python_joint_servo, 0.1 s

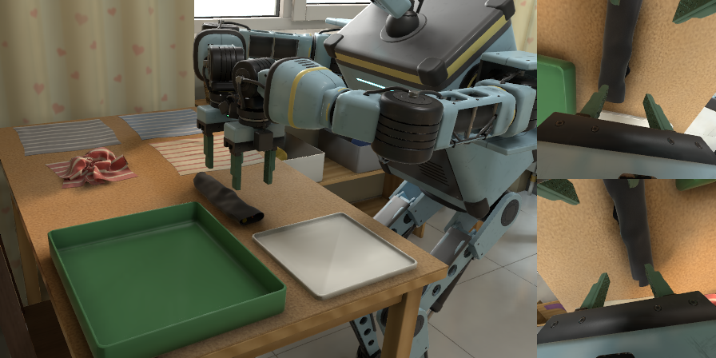R joints 129 31 -90 102 94 -90 -18, 515 -115 75, 1 2 -100, 100 -2 1, 62. L joints 126 12 -87 90 90 -94 -13, 515 4 74, 1 1 -100, -100 1 -1, 62. Torso joints 278. Base. Camera 1028 847 506, -50 -77 -40, -85 53 5
right.servo_j([2.253, 0.546, -1.574, 1.782, 1.635, -1.570, -0.320])
right.gripper.move(0.062)
left.servo_j([2.199, 0.218, -1.510, 1.567, 1.577, -1.645, -0.233])
left.gripper.move(0.062)
torso.move(0.278)
base.move(0.000, 0.000, 0.000)

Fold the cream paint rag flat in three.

right.servo_j([2.276, 0.560, -1.552, 1.829, 1.665, -1.598, -0.283])
left.servo_j([2.221, 0.226, -1.486, 1.615, 1.604, -1.674, -0.191])
